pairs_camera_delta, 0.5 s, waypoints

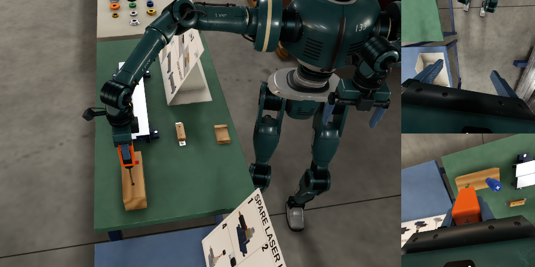R -217 45 1070, -3 68 73, -17 -73 67, 42. L 388 -33 958, -2 68 74, 100 7 -4, 110. Base. Camera 1070, 2 -68 -74

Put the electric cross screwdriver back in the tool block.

R: position x=+0 y=+11 z=+15 grip=-10 | L: position x=+0 y=+0 z=+0 | base forward=+0 left=+0 turn_left=+0.0
